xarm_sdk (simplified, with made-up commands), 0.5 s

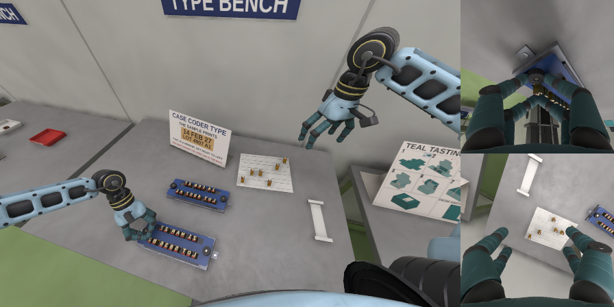R 421 -337 315, 0 0 -100, -10 100 0, 87, tips 19 -52 131, 19 51 131, -19 52 131, -19 -52 131. L 328 245 47, -41 -19 -89, 43 -90 0, 20, tips 19 16 130, 19 -20 130, -19 -4 127, -19 7 127. Base. Camera 130 -14 620, 66 -11 -74, -17 -99 0
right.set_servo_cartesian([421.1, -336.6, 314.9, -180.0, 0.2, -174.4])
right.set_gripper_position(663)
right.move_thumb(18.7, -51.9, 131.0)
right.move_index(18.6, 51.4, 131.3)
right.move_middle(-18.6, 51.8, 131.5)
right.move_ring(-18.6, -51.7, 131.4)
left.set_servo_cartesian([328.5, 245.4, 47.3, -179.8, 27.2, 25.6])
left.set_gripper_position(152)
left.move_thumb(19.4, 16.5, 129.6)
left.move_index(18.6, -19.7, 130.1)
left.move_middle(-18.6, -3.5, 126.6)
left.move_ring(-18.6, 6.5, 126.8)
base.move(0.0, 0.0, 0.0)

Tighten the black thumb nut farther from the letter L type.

right.set_servo_cartesian([421.7, -336.3, 314.7, -180.0, 0.1, -174.4])
right.set_gripper_position(665)
right.move_thumb(18.7, -51.9, 130.9)
right.move_index(18.6, 52.2, 131.2)
right.move_middle(-18.6, 51.9, 131.3)
right.move_ring(-18.6, -52.2, 131.3)
left.set_servo_cartesian([327.8, 248.4, 45.6, -179.8, 27.1, 14.2])
left.set_gripper_position(30)
left.move_thumb(18.7, -4.8, 120.0)
left.move_index(18.6, 15.2, 111.5)
left.move_middle(-18.6, 17.5, 112.5)
left.move_ring(-18.6, -15.0, 113.3)
base.move(-0.2, -0.1, 0.0)
